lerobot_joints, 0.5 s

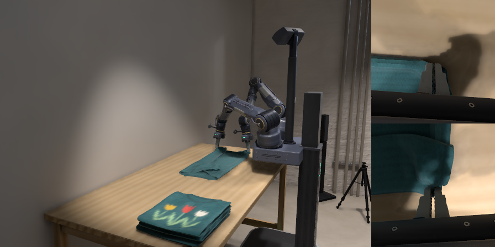R joints 20 46 19 131 -71 37 66, 288 -193 45, -17 0 -99, 0 -100 0, 5. L joints -33 87 13 49 -43 56 61, 540 -192 45, 17 0 -98, 0 -100 0, 2. Torso joints 585. Base. Camera -375 2023 604, 47 -87 -16, -88 -47 0
{"right_j1.pos": 19.9, "right_j2.pos": 46.4, "right_j3.pos": 18.7, "right_j4.pos": 130.6, "right_j5.pos": -71.3, "right_j6.pos": 36.5, "right_j7.pos": 65.9, "right_grip.pos": 4, "left_j1.pos": -32.9, "left_j2.pos": 87.0, "left_j3.pos": 12.5, "left_j4.pos": 48.6, "left_j5.pos": -43.3, "left_j6.pos": 56.1, "left_j7.pos": 60.9, "left_grip.pos": 2, "t1.pos": 584.8, "forward.pos": 0.0, "left.pos": 0.0, "turn_left.pos": 0.0}

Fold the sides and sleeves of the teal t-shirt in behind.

{"right_j1.pos": 17.1, "right_j2.pos": 35.7, "right_j3.pos": 31.8, "right_j4.pos": 131.6, "right_j5.pos": -52.4, "right_j6.pos": 46.7, "right_j7.pos": 60.5, "right_grip.pos": 6, "left_j1.pos": -31.2, "left_j2.pos": 73.8, "left_j3.pos": 12.9, "left_j4.pos": 59.6, "left_j5.pos": -41.7, "left_j6.pos": 58.4, "left_j7.pos": 59.8, "left_grip.pos": 0, "t1.pos": 584.8, "forward.pos": -0.1, "left.pos": 0.0, "turn_left.pos": 0.0}
